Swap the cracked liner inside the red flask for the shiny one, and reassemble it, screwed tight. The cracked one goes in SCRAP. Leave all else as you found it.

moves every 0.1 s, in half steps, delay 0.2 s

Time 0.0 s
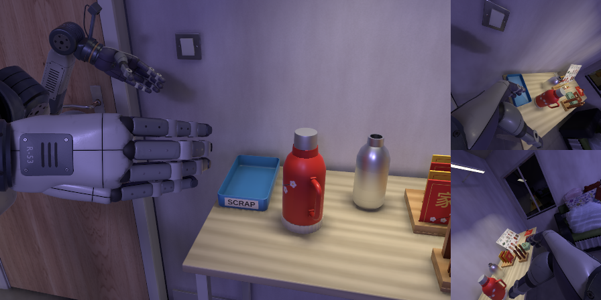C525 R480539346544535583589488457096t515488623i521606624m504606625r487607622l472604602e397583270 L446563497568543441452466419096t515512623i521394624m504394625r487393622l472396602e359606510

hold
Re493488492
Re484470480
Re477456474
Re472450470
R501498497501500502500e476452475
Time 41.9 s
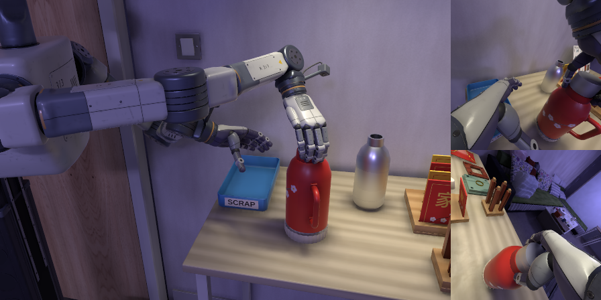C525 R547603463501600500536499407056t516512624i521582625m504583626r487575621l472578610e477553429 L517615480564567462449501414096t515530613i521377613m504377614r488376611l471381590e444617546

R496508501499450503500t502546485r501497500e511494434
R496508501501418504500e512486397
R496508501500396504500t500548484i500471494e504484381
R496508500499384503500e497492375
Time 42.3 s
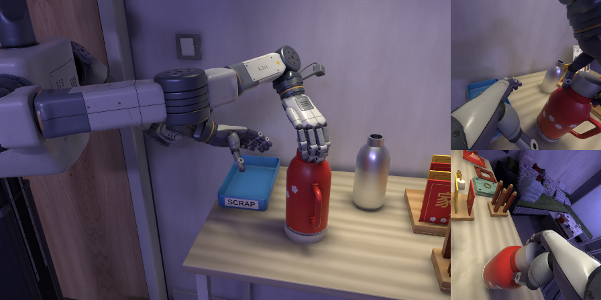C525 R547603463501600499549499413055t518512624i520582625m503583626r487574621l472578610e478553423 L517615480564567462449501414096t515530613i521377613m504377614r488376611l471381590e444617546

R496508500501380502500e491504379
R496510500501380502500e483508389
R495510498501380502500e482514408
R495510498501388502500e480512426
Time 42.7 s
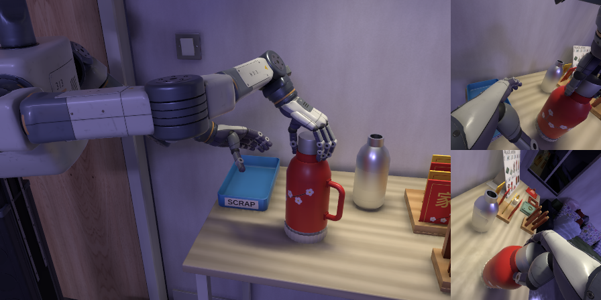C525 R547602463500600499595500470055t517512624i520582625m503583626r487575622l472578610e478550400 L517614480564567462449501414096t515530613i521377613m504377614r488376611l471381590e444617546

R496510500501400502500t500548484m501485497e486516452
R497510499501406502500e492526473 Le500498500
R497510499501408502500e496536489
R497510497501410502500e504542511
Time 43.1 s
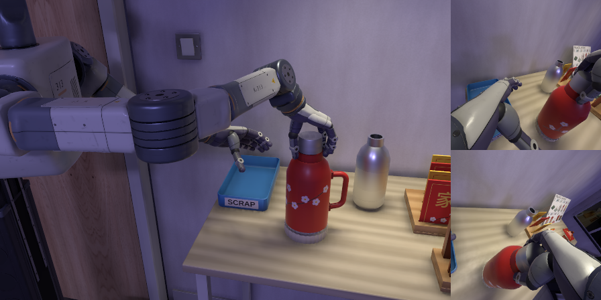C525 R546602463500600499590500544055t516512624i520582625m503583626r487575622l472578610e475552385 L517614480564567462449501414096t515530613i521377613m504377614r488376611l471381590e444617546

R497510499501410502500t500547485r501496499e507538529
R499510498499406503500
R499508498498406501500
R499510498499414503500t501546485i499472494r501494499
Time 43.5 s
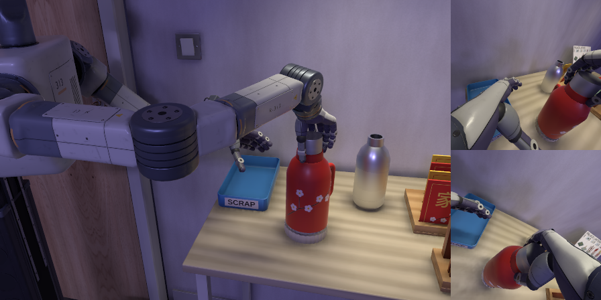C525 R546602463500600500547500588055t515512624i521582625m504583626r487575622l472578610e476559387 L517615480564567463449501414096t515530613i521377613m504377614r488376611l471381590e444617546

R499510498501426502500
R497504499501446502500
R498492501498472501500
R498478501
